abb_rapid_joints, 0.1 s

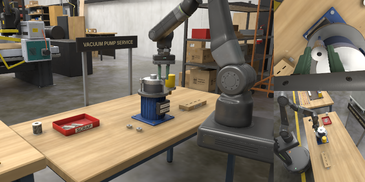R joints 13 27 98 0 56 -140, 453 -160 252, 0 0 -100, 80 60 0, 29. Torso joints 474. Base. Camera -97 1036 514, 50 -83 -25, -86 -51 0
MoveAbsJ [13.3,26.8,97.6,-0.1,55.6,-140.2], vmax, fine, tool0;
g_MoveTo 28.6;
Set_torso [473.7];
Set_base [0.0,0.0,0.0];

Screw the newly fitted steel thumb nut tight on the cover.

MoveAbsJ [13.4,26.9,97.7,0.0,55.6,-112.8], vmax, fine, tool0;
g_MoveTo 18.6;
Set_base [-0.1,-0.2,0.0];
